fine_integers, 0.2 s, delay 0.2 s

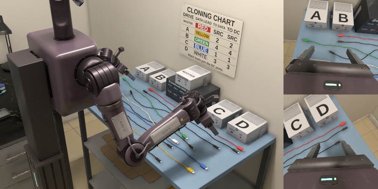R 562 -333 108, 54 -17 -83, -40 -91 -7, 74. L 533 304 125, 65 0 -76, 0 -100 0, 110. Base. Camera -398 -1091 995, 51 69 -52, 80 -60 -1
56195,-33311,10805,28839,-6370,9045,7371,53315,30378,12487,29487,-62,10788,11000,0,0,0

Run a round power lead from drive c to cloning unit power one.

59813,-37466,8928,26031,-12894,6797,4962,53311,30363,12492,29489,-68,10789,11000,-4,2,-2
